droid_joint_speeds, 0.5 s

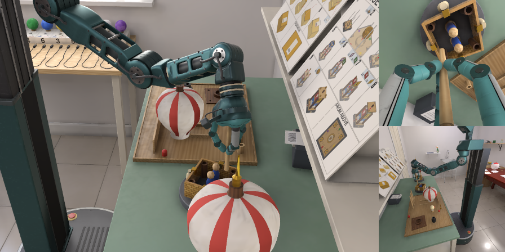R joints 28 59 59 -27 -91 -140, 587 -324 185, -1 3 -100, -24 97 3, 5, tips 0 -9 151, 10 6 152, -11 6 151. Torso joints 694. Base. Camera 504 -1227 838, -2 84 -54, 100 3 1

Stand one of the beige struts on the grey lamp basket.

[0.15, 0.03, -0.27, 0.09, 0.28, -0.06, 0.92, 0.000, 0.000, 0.000, 0.000, 0.000, 0.000, 0.000, 0.000, 0.000, 0.000, 0.000, 0.000, 0.000]
